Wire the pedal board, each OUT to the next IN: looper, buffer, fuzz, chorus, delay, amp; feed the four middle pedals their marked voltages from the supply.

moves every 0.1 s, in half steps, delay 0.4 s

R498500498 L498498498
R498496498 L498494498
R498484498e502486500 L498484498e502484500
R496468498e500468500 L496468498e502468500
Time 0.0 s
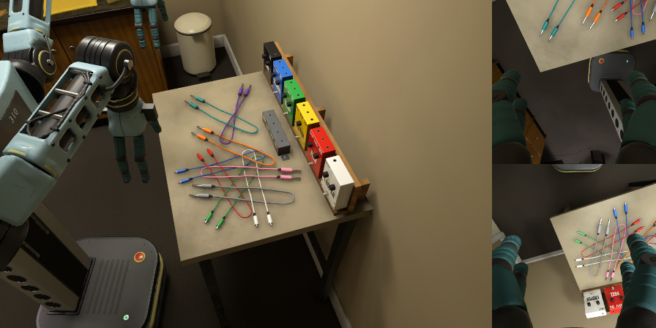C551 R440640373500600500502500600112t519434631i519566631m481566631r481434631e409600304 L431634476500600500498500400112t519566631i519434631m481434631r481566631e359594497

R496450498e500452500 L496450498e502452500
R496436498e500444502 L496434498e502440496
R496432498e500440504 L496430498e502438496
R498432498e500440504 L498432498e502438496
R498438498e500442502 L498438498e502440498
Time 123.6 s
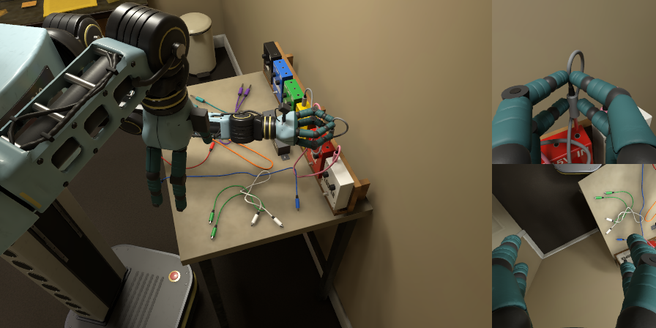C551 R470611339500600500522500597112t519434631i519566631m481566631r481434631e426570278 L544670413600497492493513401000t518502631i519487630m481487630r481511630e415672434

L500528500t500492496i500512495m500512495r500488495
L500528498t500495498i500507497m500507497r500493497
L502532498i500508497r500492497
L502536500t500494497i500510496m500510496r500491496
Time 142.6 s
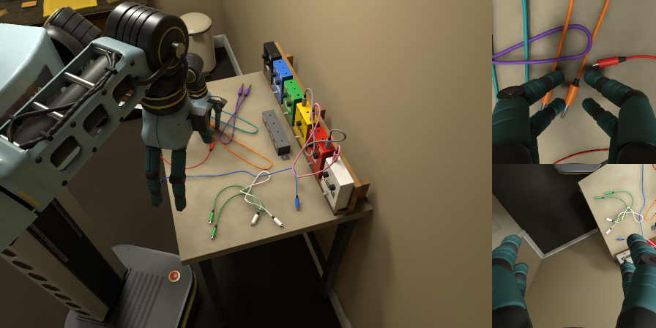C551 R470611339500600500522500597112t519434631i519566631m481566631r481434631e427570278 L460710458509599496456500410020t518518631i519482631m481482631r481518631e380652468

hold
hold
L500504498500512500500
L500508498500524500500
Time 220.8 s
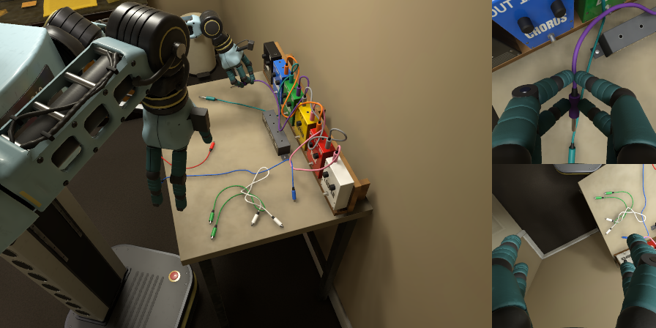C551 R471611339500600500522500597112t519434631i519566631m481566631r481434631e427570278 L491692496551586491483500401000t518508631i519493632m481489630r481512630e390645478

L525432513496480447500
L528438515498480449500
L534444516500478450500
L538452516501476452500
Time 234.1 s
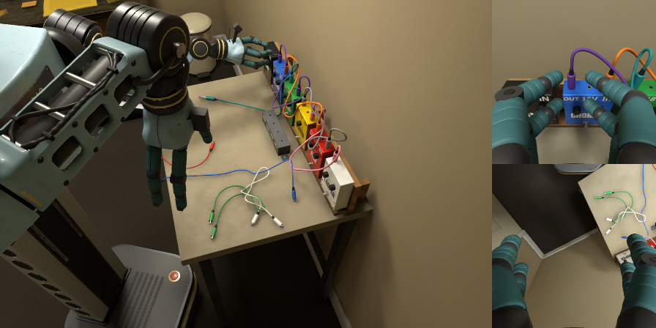C551 R471611339500600500522500597112t519434631i519566631m481566631r481434631e427570278 L505676504590537523524501403023t518520631i519480631m481480631r481519631e390666453

L451508492494518552500
L449512492496518552500
L445516492498516552500
L440520493498516552500
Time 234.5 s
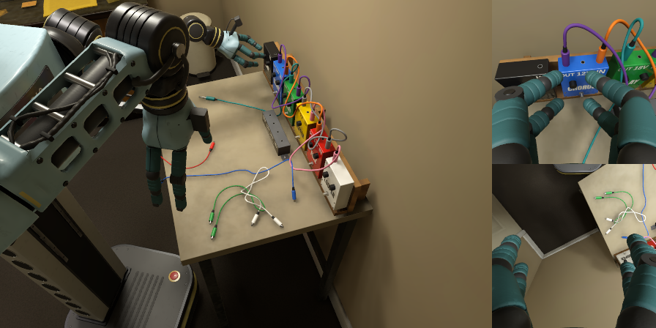C551 R471611339500600500522500597112t519434631i519566631m481566631r481434631e426570278 L498677503579560510512501401023t518520631i519480631m481480631r481519631e389660463

L436526495500514552500
L432532496500514552500
L426544500502516553500e498460532
L419554501502518551500e493462527
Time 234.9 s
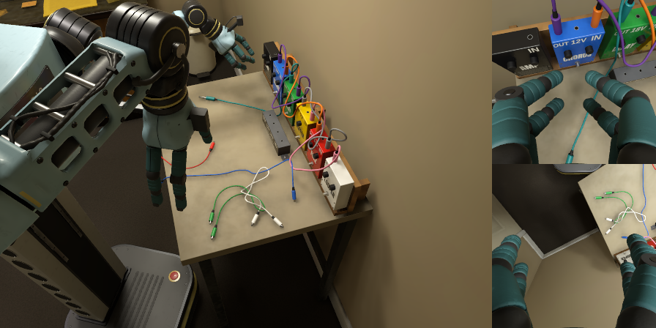C551 R471611339500600500522500597112t519434631i519566631m481566631r481434631e426570278 L490680501560580502502501400023t518520631i519480631m481480631r481519631e389653470

L415570503505522549500
L417588503505526545500
L429594504506526539500
L449590502506524533500
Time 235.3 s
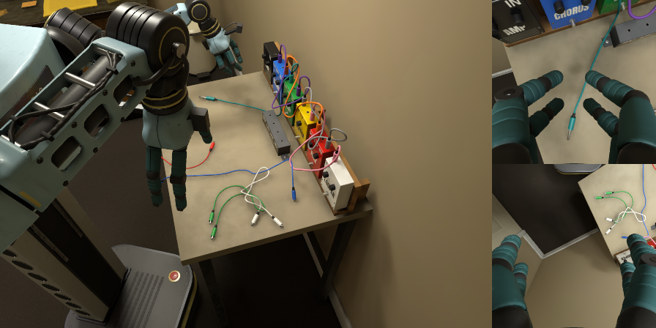C551 R471611339500600500522500597112t519434631i519566631m481566631r481434631e426570278 L478686501535594498494500400023t518520631i519480631m481480631r481519631e388647475

L468570500505518523500
L484542500
hold
hold
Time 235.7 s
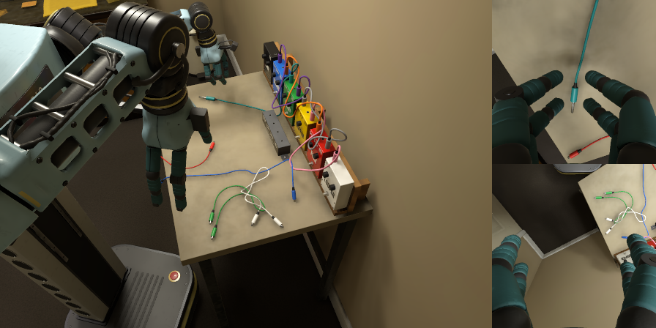C551 R470611339500600500522500597112t519434631i519566631m481566631r481434631e426570278 L466700501512599497481500402023t518520631i519480631m481480631r481519631e387645477

hold
hold
hold
L496518498
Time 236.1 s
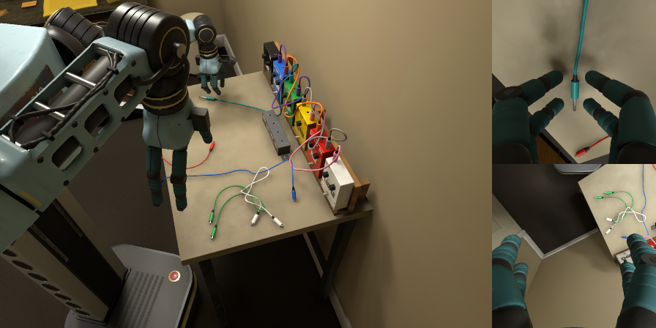C551 R471611339500600500522500597112t519434631i519566631m481566631r481434631e426570278 L463707502504600499475500403023t518520631i519480631m481480631r481519631e388645478

L496538496
L496552496
L498554496500500498500
L498546498
L498534498
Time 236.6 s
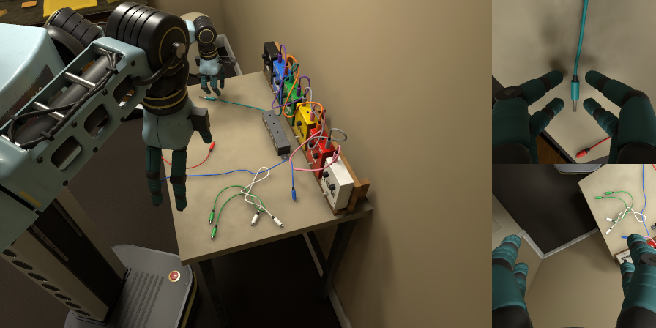C551 R471611339500600500522500597112t519434631i519566631m481566631r481434631e427570278 L463709502504600499475500403023t518520631i519480631m481480631r481519631e389645477

hold
L496508498
hold
Lt500494499i500504500m500505500r500495500
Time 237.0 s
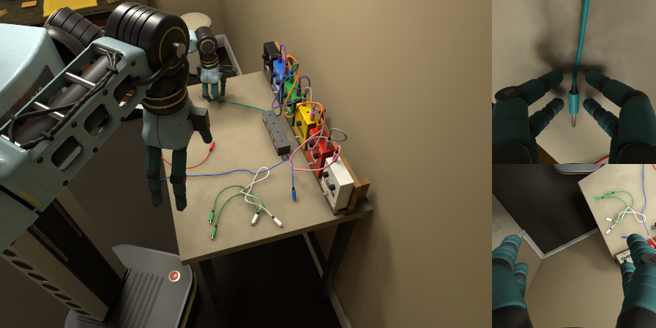C551 R471611339500600500522500597112t519434631i519566631m481566631r481434631e427570278 L463717501504600499475500403023t518520631i519480631m481480631r481519631e390647476

L498500500
Lt500494500i500504500
Lt500495500i500504500m500505500r500495500
Lt500496500i500504500m500505500r500495500
Lt500495500i500504500m500505500r500495500
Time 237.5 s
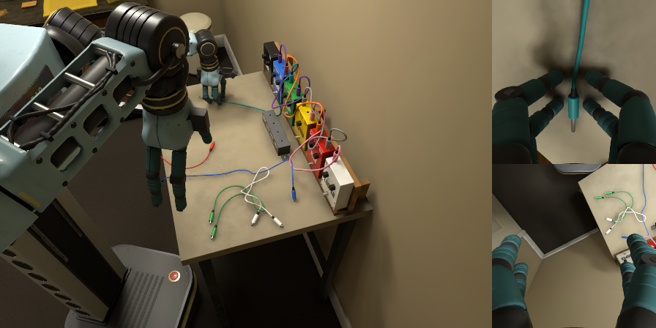C551 R470611339500600500522500597112t519434631i519566631m481566631r481434631e427570278 L463718501504600499475500403019t518517631i519482631m481482631r481518631e390648476

Lt500495500i500504500m500501500r500499500
Lt500495500i500504500m500500499
Lt500495500i500504500m500500499
Lt500495500i500505500
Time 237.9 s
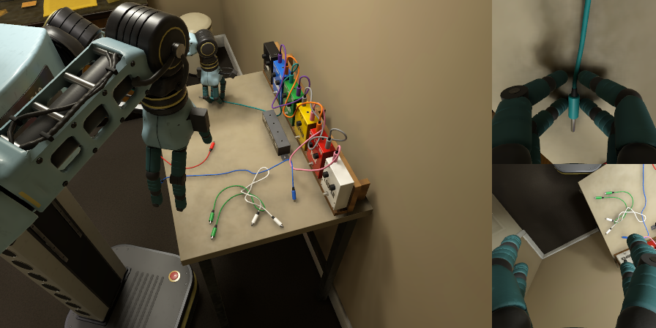C551 R470611339500600500522500597112t519434631i519566631m481566631r481434631e427570278 L463718501504600499475500403008t518511631i519487631m481486631r481514631e390648476

Lt500494500i500505500
Lt500494499i500506499
Lt500497499i500503499
Lt500492496i500510496m500507498r500492498
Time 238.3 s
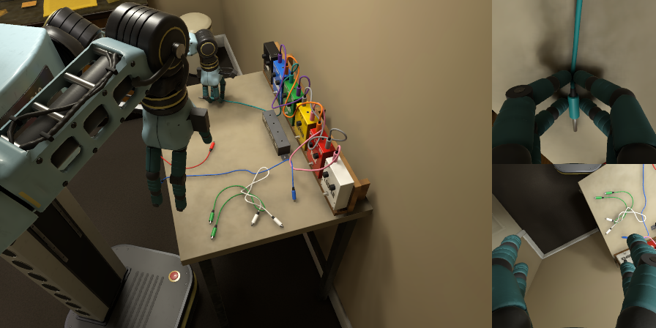C551 R470611339500600500522500597112t519434631i519566631m481566631r481434631e427570278 L463718501504600499475500403001t518506632i519490631m481486631r481514631e390648476

Lt500488494i500517493m500513496r500486495
Lt500485492i500521490m500517493r500482492
hold
hold
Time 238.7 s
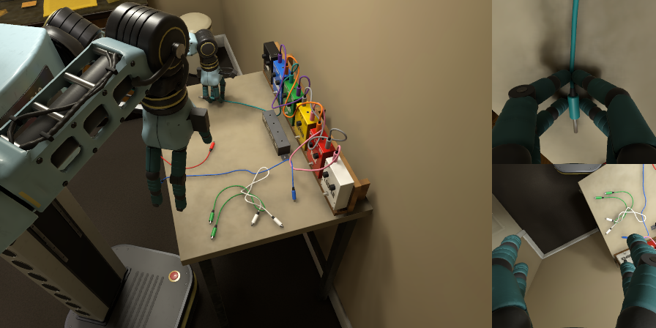C551 R470611339500600500522500597112t519434631i519566631m481566631r481434631e427570278 L463718501504600499475500403000t518505633i519489633m481486631r481514631e390648476

hold
L498482500498494498500t500482490i500525487m500520490r500479490
L500460502499488494500i500526486m500521489r500478489
L504428504497478488500
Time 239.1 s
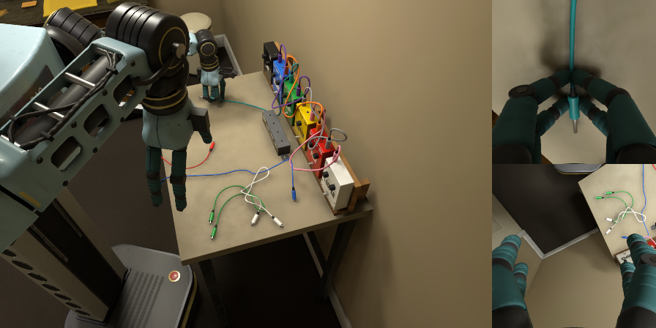C551 R471611339500600500522500597112t519434631i519566631m481566631r481434631e427570278 L463718501504600499475500403000t519505633i519490632m481488631r481512631e390648476

L506406505496470481500e470492499
L513390508497464475500
L521386510499462472500
L531388514500462468500
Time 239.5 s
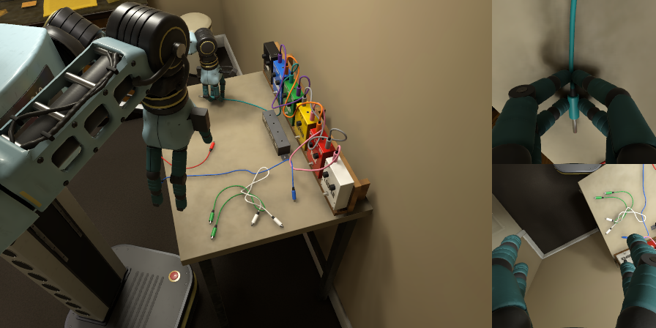C551 R471611339500600500522500597112t519434631i519566631m481566631r481434631e427570278 L463715502506600498478500402000t519505632i519490632m481488631r481512631e388647475

L537392514502464466500
L545400515502466462500
L551408516504470460500
L555418516507472458500
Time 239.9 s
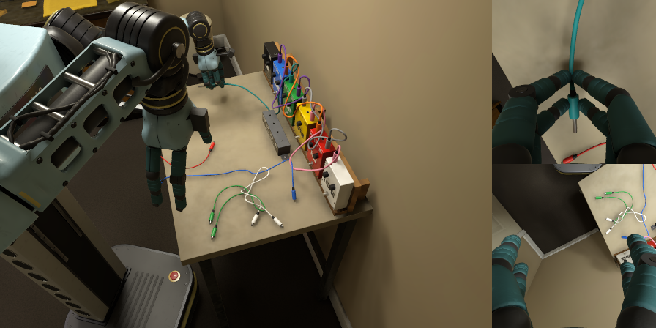C551 R470611339500600500522500597112t519434631i519566631m481566631r481434631e426570278 L466698503520598500497500400000t518505632i519490632m481488630r481512631e384647474

L557428516511476457500
L557438516513478455500e506520483
L557446516513482455500
L557454516515484453500
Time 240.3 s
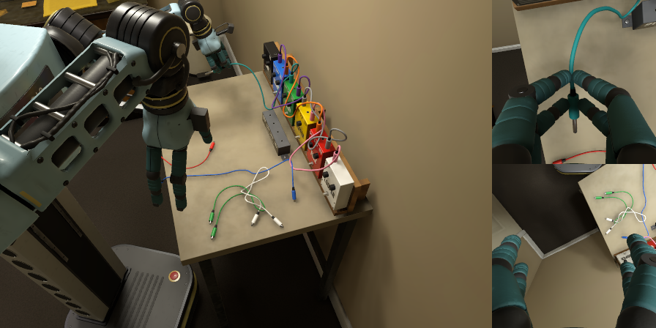C551 R471611339500600500522500597112t519434631i519566631m481566631r481434631e427570278 L474683506538592506515500401000t518505632i519490632m481488630r481512631e384650472

L557462514515486453500
L557470514517486454500
L555474514519488454500
L553480514519490452500
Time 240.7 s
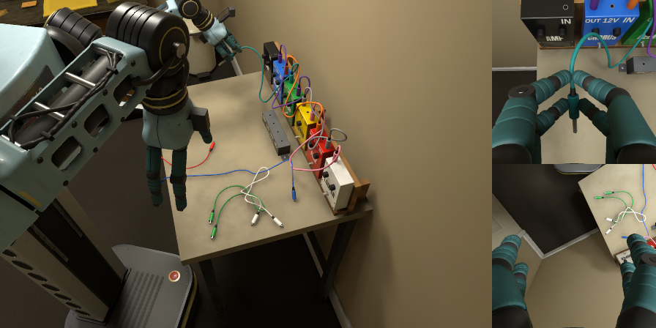C551 R471611339500600500522500597112t519434631i519566631m481566631r481434631e427570278 L484673509557580517527502404000t518505632i519490632m481488631r481512631e386653469

L551486514519492452500
L549490514521492452500
L549494514521492454500
L549498514523494454500
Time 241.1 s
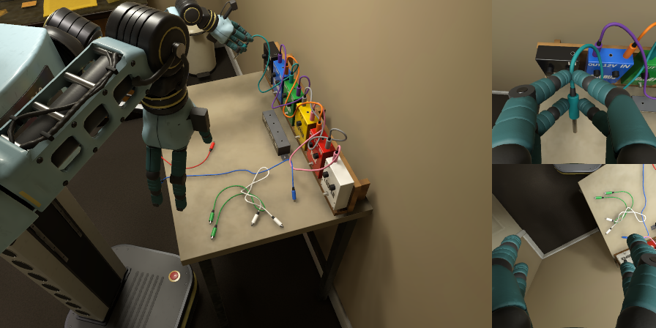C551 R471611339500600500522500597112t519434631i519566631m481566631r481434631e427570278 L493668512573562529534503406000t518505632i519490632m481488631r481512631e388659464

L549504516523494454500
L547508515523494454500
L545512515523494454500
L542516517523494456500
